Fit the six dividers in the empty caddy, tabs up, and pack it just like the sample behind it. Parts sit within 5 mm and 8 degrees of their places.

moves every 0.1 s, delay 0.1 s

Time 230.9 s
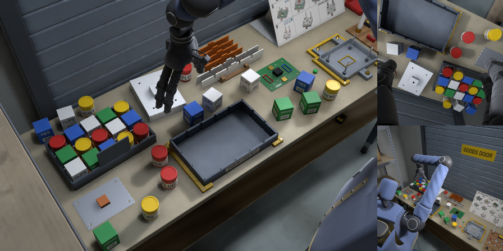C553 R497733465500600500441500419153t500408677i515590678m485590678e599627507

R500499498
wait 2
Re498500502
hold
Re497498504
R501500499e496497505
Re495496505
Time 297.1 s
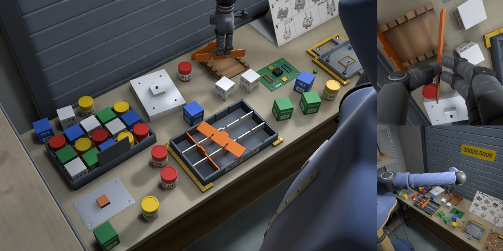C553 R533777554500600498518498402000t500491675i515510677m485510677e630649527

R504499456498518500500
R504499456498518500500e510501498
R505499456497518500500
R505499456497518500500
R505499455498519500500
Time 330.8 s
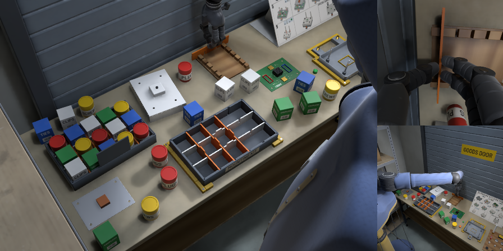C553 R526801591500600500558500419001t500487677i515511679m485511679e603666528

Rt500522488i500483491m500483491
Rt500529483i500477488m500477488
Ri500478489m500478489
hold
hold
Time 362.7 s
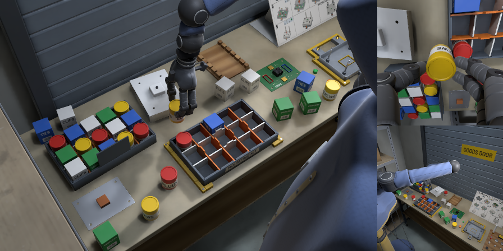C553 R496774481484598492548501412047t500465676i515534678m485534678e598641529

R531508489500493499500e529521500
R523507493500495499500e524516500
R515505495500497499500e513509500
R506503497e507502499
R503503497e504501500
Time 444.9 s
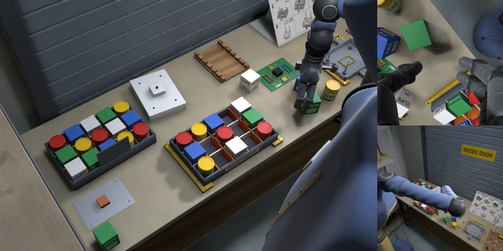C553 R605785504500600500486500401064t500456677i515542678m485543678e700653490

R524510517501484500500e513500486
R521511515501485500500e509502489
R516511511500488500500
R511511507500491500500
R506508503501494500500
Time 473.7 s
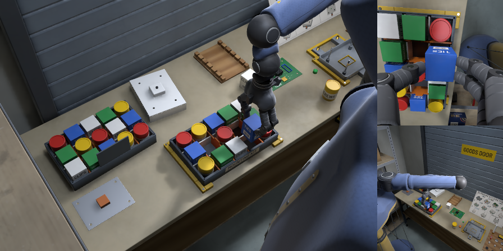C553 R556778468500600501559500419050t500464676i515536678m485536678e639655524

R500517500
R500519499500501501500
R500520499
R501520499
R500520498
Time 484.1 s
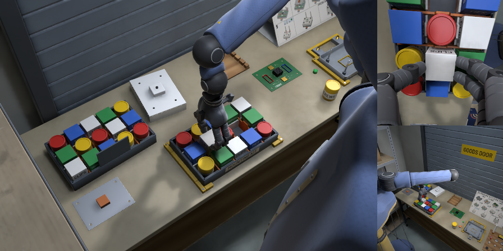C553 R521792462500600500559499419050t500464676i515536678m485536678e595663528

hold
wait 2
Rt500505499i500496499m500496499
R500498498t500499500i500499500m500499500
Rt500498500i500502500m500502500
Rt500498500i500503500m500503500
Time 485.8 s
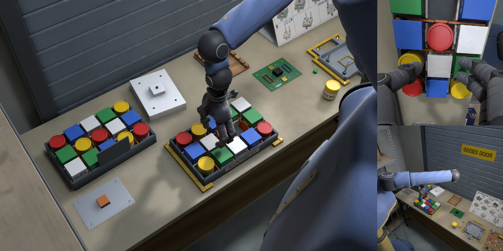C553 R525788464500600500559500419066t500455676i515543678m485543678e600662528

R539489520t500498500
R545494523
R548497525i500501500m500501500e572491490
R548498526e572491486
R548499526e571492482
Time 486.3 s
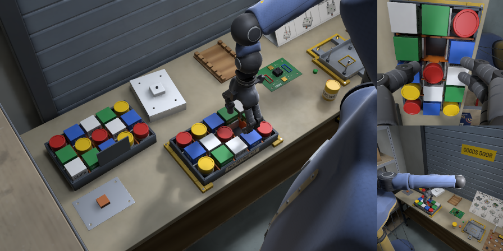C553 R548784477500600499559500419071t500452676i515546678m485546678e632657526

R549499526
R549499526
R549499526
R549499526
R548498526
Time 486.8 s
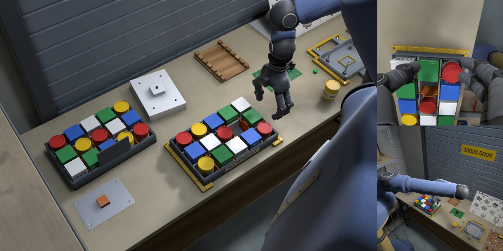C553 R575784492500600499559499419072t500452676i515546678m485546678e668654513

R548498526501500501500
R549499526
R549499525
R549499526
R548499526
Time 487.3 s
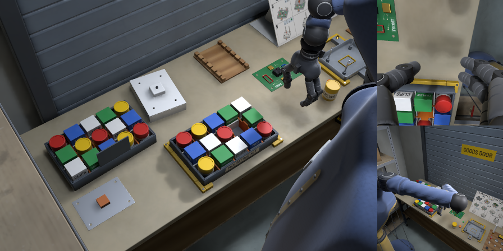C553 R599784506500600499559500419072t500452676i515546678m485546678e695649495

R548499526e534504467
R548501526e530506468
R548504525e522501475
R544509523e515498482
R537512520e510500488
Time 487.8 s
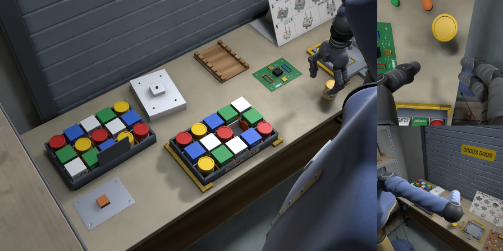C553 R628786522500600499559500419072t500452676i515546678m485546678e711647478

R527513516
R520512511
R511510506
R505506502
hold
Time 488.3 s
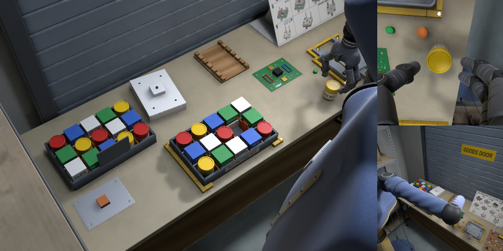C553 R640793529500600499559499419072t500452676i515546678m485546678e714647475

hold
Rt500501500i500499500m500499500
R500500499t500502500
R500503500t500505500i500496500m500496500
R500504500t500502500i500498500m500499500
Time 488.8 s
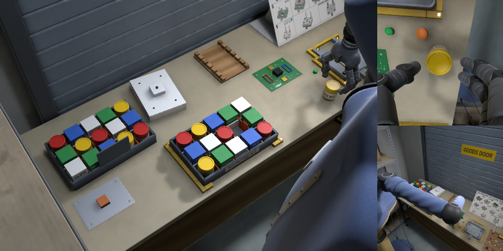C553 R640793529500600500559500419070t500454676i515546678m485546678e714647475

R499504500501500500500t500505500i500495500m500495500
R499504500t500500501i500499500m500499500
R499504499t500499500
R500504499t500507500i500493500m500493500
R500504499t500512500i500488500m500488500e498506504
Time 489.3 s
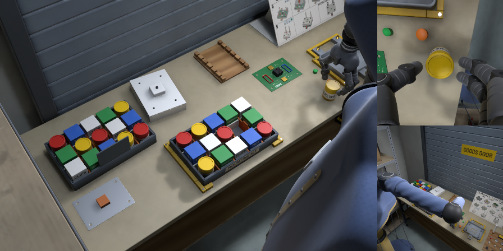C553 R640797529500600500559500419064t500456677i515542678m485543678e713647476

R500503499t500512500i500488500m500488500
Rt500503499i500498499m500498499
Rt500505498i500497499m500496499
Rt500509497i500494498m500494498
Rt500510498i500493499m500493499
R499499499i500492499m500492499
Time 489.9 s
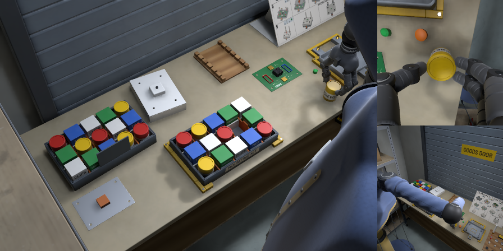C553 R641798529500600500559500419047t500465676i515534678m485535678e713648476

hold
hold
R500495499
R500491499
R499482499
R499473498
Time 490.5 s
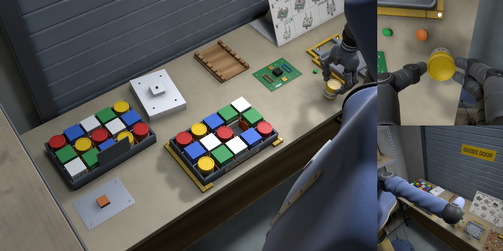C553 R641797529500600500559500419046t500465676i515534678m485534678e713648476

R498465497e507498490
R495461495e507498490
R487462493e502499496
R479468489
R469478484
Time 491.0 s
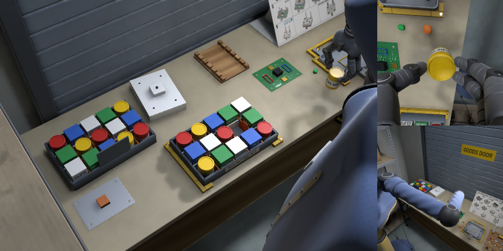C553 R638779528500600501559501419046t500465676i515534678m485534678e717645470

R461486480
R455494477e480507525
R452498475e477510528
R451498474499500500500e473507531
R451498473e470506533
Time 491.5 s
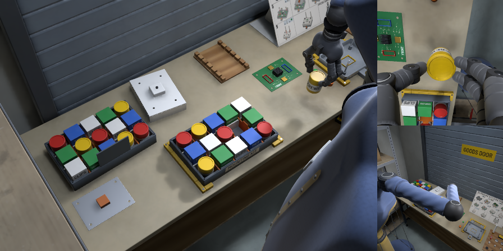C553 R614773516500600501559501419046t500465676i515534678m485534678e710647479

R451498473
R451499474
R451499473500500500500
R451498473
R452498474
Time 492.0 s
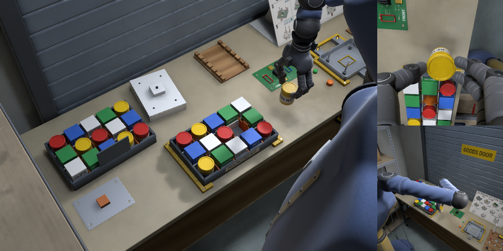C553 R587773502500600501559501419046t500465676i515534678m485534678e690649499

R453498473
R453499473
R453500474
R455502476
R460504478e447505519
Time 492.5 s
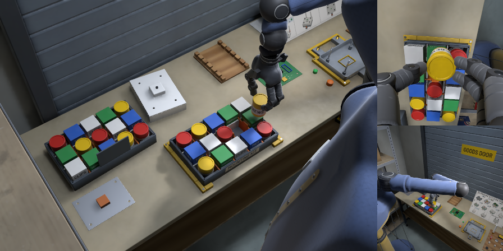C553 R561774489500600501558501419046t500465676i515534678m485534678e661654516

R468505481
R476503486500500500500
R486503490
R493502494
hold
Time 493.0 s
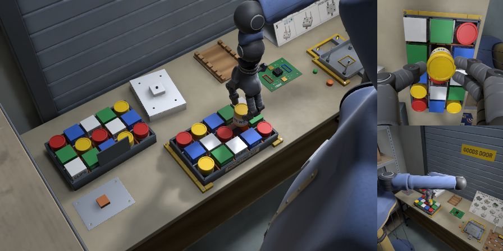C553 R547777481501600501558500419046t500465676i515534678m485534678e639656524

R500499498
hold
hold
R499504500
R500510501499500501500
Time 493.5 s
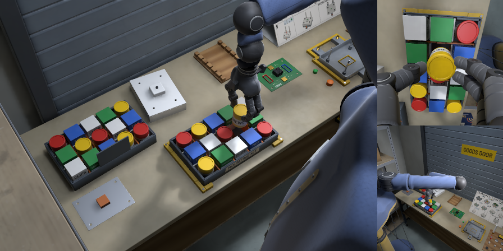C553 R547777481500600501559500419046t500465676i515534678m485534678e637656525

R500515500
R500516500
R500516499
R500515499
R500515498
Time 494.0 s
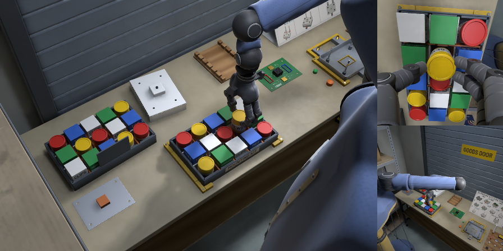C553 R547787482500600500558500419046t500465676i515534678m485534678e637659525

R500514498
R500511499
R501507499
hold
R500499498
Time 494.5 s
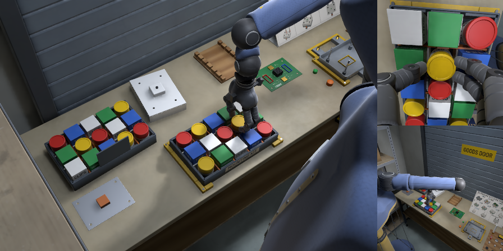C553 R547794482500600500559500419046t500465676i515534678m485534678e635662525

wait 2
R500498499t500507499i500495499m500494499
R500497499t500502500i500498500m500498500
Rt500499500i500501500m500501500
Rt500498500i500502500m500502500
Rt500497500i500504500m500503500
Rt500496500i500504500m500504500
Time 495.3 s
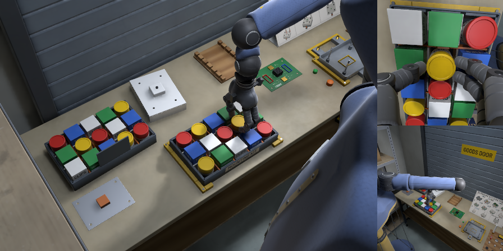C553 R546793482500600500559500419050t500463677i515535678m485535678e635662525

Rt500494500i500506500m500506500
hold
R500495499m500503500
R501491498
R501483498e506492499
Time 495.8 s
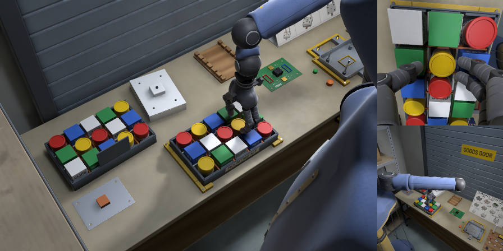C553 R546793482500600500559500419062t500457677i515541678m485541678e635662525

R500475498t500495500i500505500m500505500e507490499
R500466498t500487500i500513500m500513500e510489498
R501460498t500482500i500518500m500518500e512486498
R500456499e513485498
R500458498
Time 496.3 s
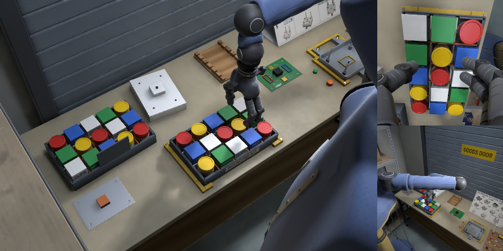C553 R547778482499600500559500419084t500446677i515552679m485552679e639656524

R500464498
R500473498
R500482498
R500490499
hold
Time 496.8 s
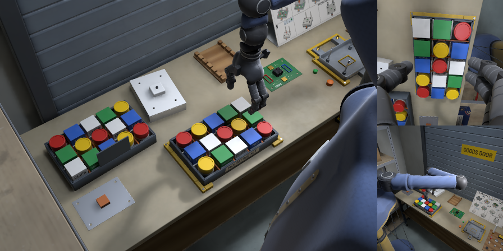C553 R547762482499600500558500419099t500438677i515560678m485560678e642652523

hold
hold
R500498498
hold
hold
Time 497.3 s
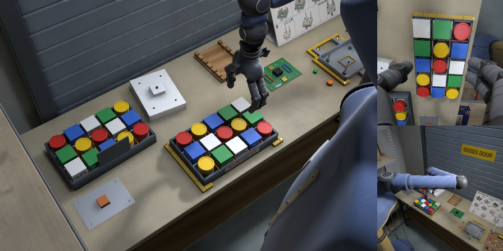C553 R546761482500600500558500419099t500438677i515560678m485560678e642652523

hold
hold
hold
hold
hold
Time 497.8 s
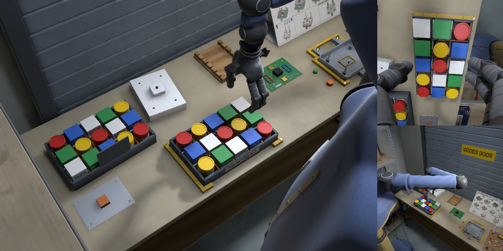C553 R546761482500600500558500419099t500438677i515560678m485560678e642652524

done
